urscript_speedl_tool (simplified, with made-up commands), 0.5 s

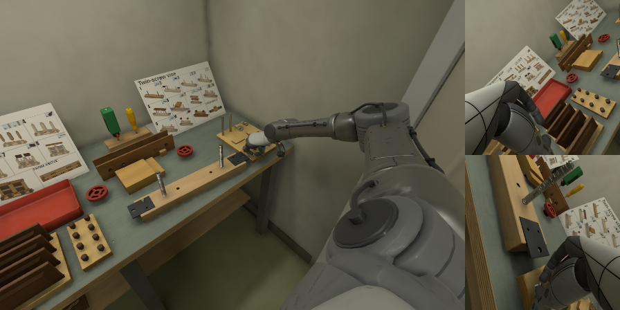R 97 649 772, 1 94 34, -96 -8 25, 0, tips 18 38 122, 19 61 124, 7 47 74, -11 44 66. L -521 360 153, 0 100 0, 35 0 -94, 8, tips 17 -33 123, 18 -68 123, 6 -47 80, -11 -43 71. Base. Head -41 40. Camera 1477, 0 65 76, 100 0 0

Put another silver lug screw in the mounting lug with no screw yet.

right: speedl(in_tool([-0.033, 0.008, -0.091, 0.00, 0.00, 0.00]), a=5)
right: rq_move(255)
right: set_thumb([0.000, 0.000, 0.000])
right: set_index([0.000, 0.000, 0.000])
right: set_middle([0.000, 0.000, 0.000])
right: set_ring([0.000, 0.000, 0.000])
left: speedl(in_tool([0.000, 0.000, 0.000, 0.00, 0.00, 0.00]), a=5)
left: rq_move(234)
left: set_thumb([0.000, 0.000, 0.000])
left: set_index([0.000, 0.000, 0.000])
left: set_middle([0.000, 0.000, 0.000])
left: set_ring([0.000, 0.000, 0.000])
set_base([0.000, 0.000, 0.000])
set_head([0.00, 0.00])
